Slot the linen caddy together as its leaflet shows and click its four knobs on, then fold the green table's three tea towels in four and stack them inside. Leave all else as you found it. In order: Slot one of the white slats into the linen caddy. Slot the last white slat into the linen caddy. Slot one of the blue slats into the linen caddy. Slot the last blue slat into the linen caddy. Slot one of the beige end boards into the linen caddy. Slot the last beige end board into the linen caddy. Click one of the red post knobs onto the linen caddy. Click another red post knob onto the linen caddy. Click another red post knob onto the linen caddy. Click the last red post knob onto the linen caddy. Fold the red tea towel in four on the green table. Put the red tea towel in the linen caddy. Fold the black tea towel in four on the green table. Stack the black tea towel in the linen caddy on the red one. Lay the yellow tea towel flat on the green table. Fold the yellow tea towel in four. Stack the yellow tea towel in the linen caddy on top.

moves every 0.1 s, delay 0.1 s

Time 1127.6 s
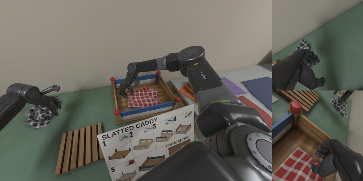C546 R484636371522597505405523480030t515525624i521569625m504570625r487570622l472571609e554552337 L379631333512596476544474414050t515486624i521421625m504421625r487420622l472418609e377579244 E472545

R511467499499510507500m500501500
R516470498499511506500t500498500i500502500m500502500r500502500l500502500e529484492
R520475500499513506500
R522479501499514506500t500498500i500502500r500502500l500502500
R521487502499515505500
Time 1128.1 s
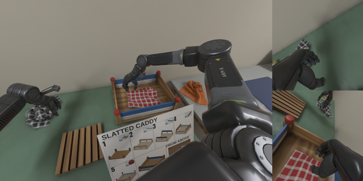C546 R490622371512599502401512498034t515523624i521571625m504572625r487572622l472574609e569545334 L379631333512596476544474414050t515486624i521421625m504421625r487420622l472418609e377579244 E472545

R519492503500516504500t500498500i500501500m500501500
R519495503501516503500l500501500
R519495503501516502500i500501500m500501500r500501500l500501500e522499489
R519496503501517502500m500501500e522505489
R518496503501517503500t500499500i500501500m500501500l500501500e521507489
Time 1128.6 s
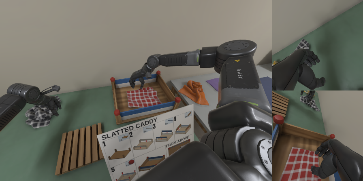C546 R501618373504600500404504529038t515520624i521573626m504573625r487574622l472575609e582543328 L379631333512596476544474414050t515486624i521421625m504421625r487420622l472418609e377579244 E472545

R518497503501515503500
R516497503501513502500i500501500m500501500r500501499l500501500
R512499501500510501500
R508499500500507501500
R504499500500504501500
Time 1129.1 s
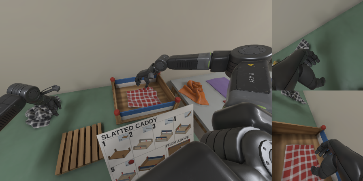C546 R508618374500600500414500551040t515520624i521574626m504574625r487575621l472576609e591545322 L378631333512596476544474414050t515486624i521421625m504421625r487420621l472418609e377579244 E472545

hold
hold
hold
R493496496501499499500 L497498494501501500500
R485493492i500499500r501499500 L493496488502502501500t500499500r500501500l500501500
R475490488500498500500m500499500 L488494482502503501500i500501500m500501500
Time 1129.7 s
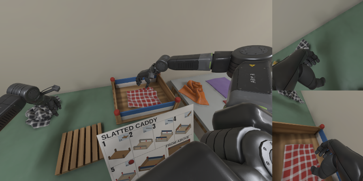C546 R509618375499600500415500553040t515520624i521574626m504575625r487575621l472577609e592545322 L379631333512596476544474414050t515486624i521421625m504421625r487420621l472418609e376579243 E472545

R469489485500496500500l500499500 L485492478503503501500t500498500l500502500
R463488482500496500500t500501500 L483491474504504501500t500495500i500502500r500501500l500501500
R460488480500496500500t501500500i500499500r500499500 L482491471504505501500t500498500m500502500r500502500l500501500
R458489478500495500500t501504500i500497500m500499500 L481490470504505501500t500495500i500503500l500501500
R459492477500495500500t500501500i500499500l500499500 L482489471504505501500t500500501i500501500m500502500r500502500l500502500
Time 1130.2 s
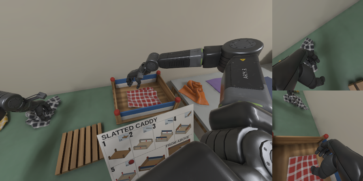C546 R492612367500600500412500548038t515520624i521573626m504574625r488574621l472576609e583541327 L370627321508598482538480410045t515482624i521423625m504422625r487422622l472420609e370578229 E472545

R459495476500495500500t500504500i500498500m500499500e467491512 L482490471504505501500t500497500i500501500
R461497476500496500500t500499500i500501500e467489510 L483490472504505501500t500493499i500504500m500503500r500502500l500502500
R461498476500495501500t500499500 L482490471504504501500t500500499i500501500m500501500r500501500
R461499474500495501500 L482490471504504501500t500501500i500501500m500501500r500502500
R462500474500495500500 L482490471504505501500r500501500
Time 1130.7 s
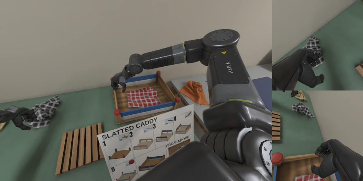C546 R470610356500600500408500540035t515522624i521572626m504573625r488573621l472575609e566537333 L361622307504599489530488405036t515477624i521426625m504425625r488424622l472422609e366574211 E472545

R462500473500495500500e462495505 L483490471504505501500i500499500r500502500l500502500
R463502472500495500500 L483489471504505501500t500496500i500502500m500501500r500501500
R464502472501495501500 L483490471504505501500t500499500i500501500m500502500r500501500
R468503473500496501500 L484490474503505501500t500497500
R472502476500496501500 L486491477503504501500t501492499i499504500m500503500r500501500
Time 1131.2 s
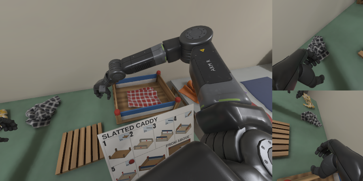C546 R452611343501600500405501532036t515521624i521572626m504572625r488573621l472575609e547536336 L352618294502600495523495403038t515478624i521426625m504426625r488426622l472424609e365568193 E472545

R479502481500497500500e475501499 L490493482503503501500t500499500i499500500m500501500
R486501487e481498498 L494494487502502501500t500503500i500501500
R494501493 L497496493i500499500
R499500497500499501500
hold
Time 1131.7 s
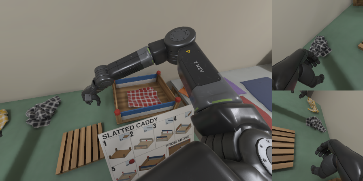C546 R439613333500600501404500527036t515521624i521572626m504572625r488573621l472575609e536536336 L345615285500600500517500401035t515478624i521428625m504428625r488427622l472424609e367564185 E472545

hold
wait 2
L502499499
hold
hold
L502499500
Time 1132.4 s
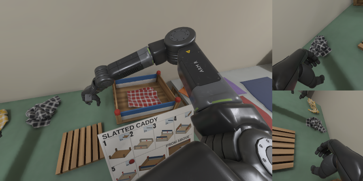C546 R439613333500600500403500526036t515521624i521572626m504572625r488573621l472575609e536537336 L345615284500600500517500401036t515479624i521428625m504428625r488427622l472424609e367564185 E472545

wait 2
B500502499
B500506496
B500512491
B500519486
B500525482
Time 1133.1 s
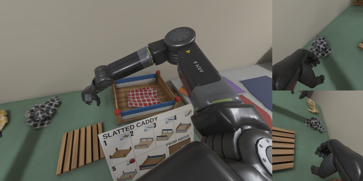C546 R438613333500600500403500526036t515521624i521572626m504572625r488573621l472575609e535536335 L345615284500600500517500401036t515479624i521428625m504428625r488427622l472424609e365564185 E472545

B500531477
B500536473
B501541469
B501546466
B501550463
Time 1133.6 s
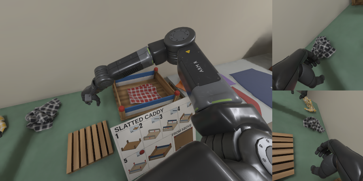C546 R439613333500600500403500526036t515521624i521572626m504572625r488573621l472575609e535537335 L345615284500600500517500401036t515479624i521428625m504428625r488427622l472424609e363564185 E472545

B501554460
B501556459
B501559457
B502559456
B502560455
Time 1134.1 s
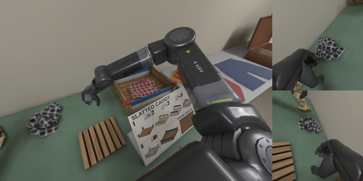C546 R439613333500600500403500526036t515521624i521572626m504572625r488573621l472575609e534537334 L345615284500600500517500401036t515479624i521428625m504428625r488427622l472424609e363564186 E472545

B502561455
B502559456
B501558457
B501556459
B501553461
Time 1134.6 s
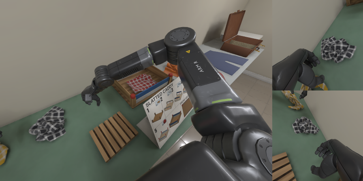C546 R439613333500600501403500526036t515521624i521572626m504572625r488573621l472575609e535537334 L345615285500600500517500401036t515479624i521428625m504428625r488427622l472424609e363564186 E472545

B501548464
B501546466
B501541469
B500536473
B500531477
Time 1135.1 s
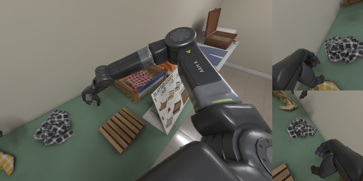C546 R439613333500600501403500526036t515521624i521572626m504572625r488573621l472575609e537537337 L346615285500600500517500401036t515479624i521428625m504428625r488427622l472424609e367564185 E472545

B500525482
L502498499 B500518487
B500512491
hold
hold
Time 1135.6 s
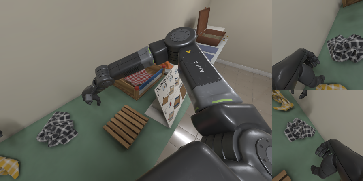C546 R440613333500600501403500526036t515521624i521572626m504572625r488573621l472575609e538537337 L346615285500600500517500401036t515479624i521428625m504428625r488427622l472424609e367564185 E472545

hold
hold
hold
hold
R501499499 E513501
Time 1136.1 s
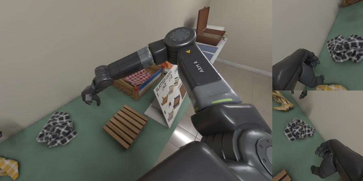C546 R439613333500600500403500526036t515521624i521572626m504572625r488573621l472575609e536536336 L345615284500600500517500401036t515479624i521428625m504428625r488427622l472424609e366564184 E472545

E539504
E574507
E605510
E626512
E630513
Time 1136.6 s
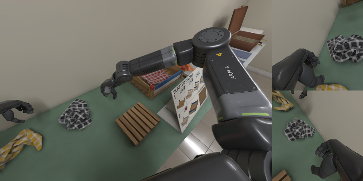C547 R460612342500600500410500544036t515521624i521572626m504572625r488573621l472575609e556536327 L359615312500600500498500400036t515479624i521428625m504428625r488427622l472424609e361564210 E483546

E619512
E592510
E556506
hold
hold
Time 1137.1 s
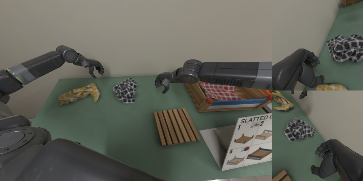C551 R537611342500600500455500589036t515521624i521572626m504572625r488573621l472575609e604535272 L437613378500600500438500421036t515479624i521428625m504428625r488427622l472424609e378562296 E520550

hold
hold
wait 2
L506498501
L512498504501501501500
L519499509501502501500
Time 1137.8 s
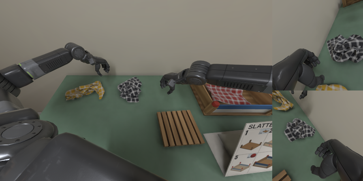C551 R541611340500600500458500591036t515521624i521572626m504572625r488573621l472575609e606534268 L443613381500600500436500424036t515479624i521428625m504428625r488427622l472424609e381563300 E522550

L524501512502503502500
L528502514502504502500
L530504514502504502500
L530505515502503502500
L531506515503503502500
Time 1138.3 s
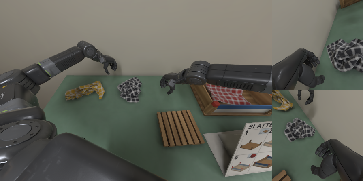C551 R541611340500600500458500591036t515521624i521572626m504572625r488573621l472575609e606535268 L456614388497600502431500427036t515479624i521428625m504428625r488427622l472424609e390569310 E522550

L531507514503504502500
L530509514503504502500
L529511514503504503500
L530511513503504503500
L530511513503504502500
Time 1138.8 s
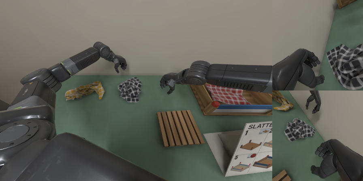C551 R540611340500600500458500591036t515521624i521572626m504572625r488573621l472575609e606534268 L470619395494600506427500432036t515479624i521428625m504428625r488427622l472424609e404575319 E522550

L529513512503504501500
L529515512503504501500
L527517511503503501500
L525520510504503501500
L522523508504503501500
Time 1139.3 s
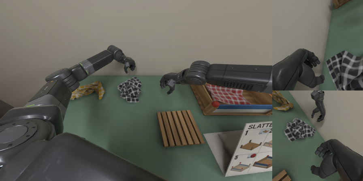C551 R540611340500600500458500591036t515521624i521572626m504572625r488573621l472575609e605534268 L485627403492599511422501437036t515479624i521428625m504428625r488427622l472424609e419579325 E522550

L516527506503502501500e520508503
L509530503503502501500
L503529502
L501527500
L500521499
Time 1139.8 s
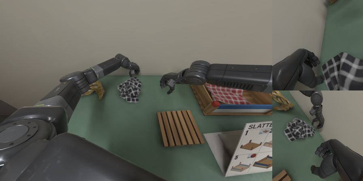C551 R540610340500600500458500591036t515521624i521572626m504572625r488573621l472575609e605534268 L493643407490598517419502441036t515479624i521428625m504428625r488427622l472424609e429585326 E522550

L500515499
L500507499
hold
hold
hold
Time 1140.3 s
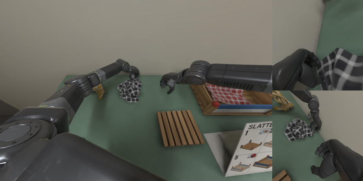C551 R540610340500600500458500591036t515521624i521572626m504572625r488573621l472575609e605534268 L493650407491598517419503441036t515479624i521428625m504428625r488427622l472424609e431588325 E522550

hold
L501498499
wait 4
L500500499
L500501499
L500502499
L500502499
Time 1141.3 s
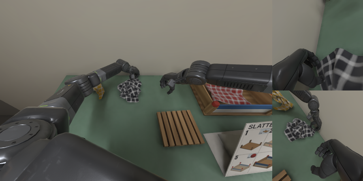C551 R540610340500600500458500591036t515521624i521572626m504572625r488573621l472575609e605534268 L493650407491598517419503441036t515479624i521428625m504428625r488427622l472424609e432588325 E522550

L500502499
L500502499
L500502499
L500501499
hold
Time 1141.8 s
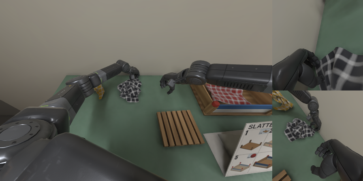C551 R540610340500600500458500591036t515521624i521572626m504572625r488573621l472575609e605534268 L493652408491598517419503441036t515479624i521428625m504428625r488427622l472424609e432588325 E522550

hold
Lt500498500i500501500m500503500r500503500l500503500
L500502499t500496500i500504500m500505500r500505500l500505500
Lm500505500r500505500
Li500504500m500505500r500505500l500505500
Lt500495500i500504500m500505500r500505500l500505500
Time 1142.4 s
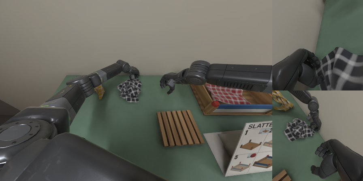C551 R540610340500600501458500591036t515521624i521572626m504572625r488573621l472575609e605534268 L493652408491598517419503441033t515479624i521430625m504432625r488431622l472428609e433588326 E522550

Lm500505500r500505500l501505500
Lt500495500i500504500m500505500r500505500l501506500
L499503498t501495500i501504500m500505500r500505500l500506500
Lt501495500i501504500m500505500r500505500l500505500
Lt501494500i500504500m500505500r500505500l500505500
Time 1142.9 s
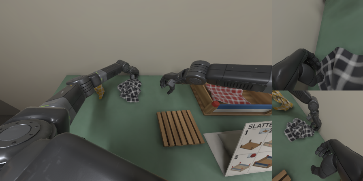C551 R540610340500600500458500591036t515521624i521572626m504572625r488573621l472575609e605534268 L493652408491598517419503441022t514474624i521435625m504440625r488439622l473437609e433588326 E522550

L500503498t501494500i500504500m500505500r500505500l500506500
Lt500494500i500504500m500505500r500505500l500505500
Lt501494500i500505500m500506500r500505500l500506500
Lt501494500i500505500m500506500r500505500l500506500
Lt500494500i500505500m500506500r500505500l500506500
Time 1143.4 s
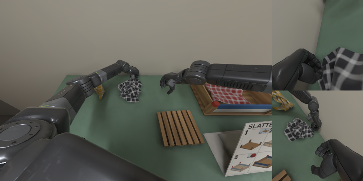C551 R540610340500600500458500591036t515521624i521572626m504572625r488573621l472575609e605534268 L494652408491598517420503441009t515467625i521440625m504448626r488447622l472445609e433588326 E522550

Lt500494500i500506500r500505500
Lt500493500i500506500
Lt500492500i500507500
Lt500490499i500503499
Li500505499
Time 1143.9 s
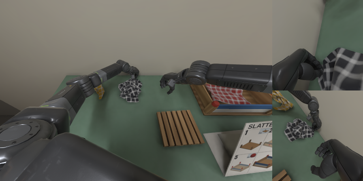C551 R540610340500600501458500591036t515521624i521572626m504572625r488573621l472575609e605534268 L494652408491598518420504441000t515461626i521446627m504452626r487453622l472451609e433588326 E522550

Lt502480493i499513495m501505497
Lt504467486i498520492m501508495
Lt505459478i497525488m501511493
Lt505464480i497522489
Lt506465481
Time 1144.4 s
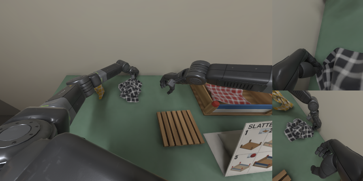C551 R540610340500600500458500591036t515521624i521572626m504572625r488573621l472575609e605534268 L493652408491598517420503441000t514452624i522451625m504453626r488453622l472451609e433588325 E522550

hold
hold
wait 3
L500497497
L499495496
L499490496499500500500t505469483i496520490m499511494
